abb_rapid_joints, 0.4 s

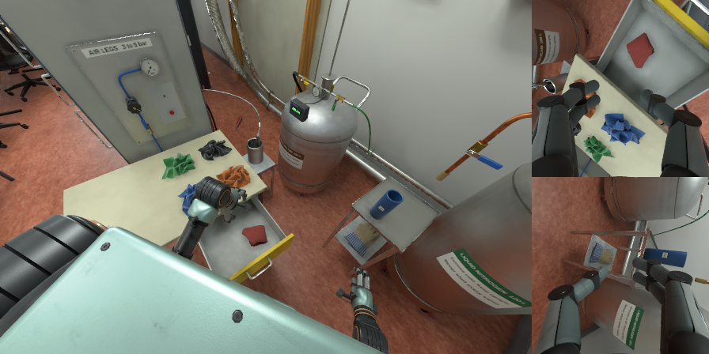R joints -34 3 95 -1 -5 3, 373 -252 795, 83 0 -56, 56 0 83, 34, tips 0 -26 145, 12 25 146, -12 25 146. L joints -15 9 130 7 -95 5, 398 258 963, 35 0 -94, -94 0 -35, 58, tips 0 38 146, 12 -37 146, -12 -37 147. Torso joints 839. Base. Head 22 52. Camera 120 28 1594, 57 23 -79, 37 -93 0
T_ROB_R: MoveAbsJ [-33.8,2.5,94.7,-1.2,-4.8,3.5], vmax, fine, tool0;
T_ROB_R: g_MoveTo 33.8;
T_ROB_R: Set_thumb [0.0,-25.8,145.3];
T_ROB_R: Set_index [11.5,24.8,146.5];
T_ROB_R: Set_middle [-11.5,25.4,146.4];
T_ROB_L: MoveAbsJ [-14.5,8.5,130.4,7.0,-95.2,5.4], vmax, fine, tool0;
T_ROB_L: g_MoveTo 57.7;
T_ROB_L: Set_thumb [0.0,38.0,145.7];
T_ROB_L: Set_index [11.5,-37.0,146.3];
T_ROB_L: Set_middle [-11.5,-36.6,146.5];
Set_torso [839.5];
Set_base [0.0,0.0,0.0];
Set_head [21.9,52.1];

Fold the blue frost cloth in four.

T_ROB_R: MoveAbsJ [-27.7,2.4,103.1,1.1,-30.1,1.3], vmax, fine, tool0;
T_ROB_R: Set_thumb [0.0,-25.7,145.6];
T_ROB_R: Set_index [11.5,24.6,146.5];
T_ROB_R: Set_middle [-11.5,24.7,146.4];
T_ROB_L: g_MoveTo 57.9;
T_ROB_L: Set_thumb [0.0,37.9,145.7];
T_ROB_L: Set_index [11.5,-36.7,146.5];
T_ROB_L: Set_middle [-11.5,-36.4,146.5];
Set_head [21.8,52.0];
